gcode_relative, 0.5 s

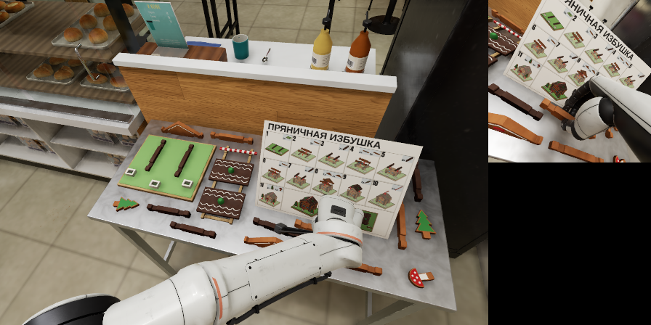R 467 -597 76, 1 0 -100, 91 -41 1, 11, tips 22 51 176, 34 84 178, 9 83 178, -14 58 83, -30 58 75. Base. Camera 156 -430 837, 60 5 -80, -3 -100 -9

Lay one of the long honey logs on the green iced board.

G91 G1 X52.5 Y104.7 Z22.9 A0.1 B-0.2 C0.8 S0.0
M100 (thumb) 0.0 -2.7 0.0
M100 (ring) 0.4 1.8 -2.2
M100 (little) -0.6 0.9 -1.9
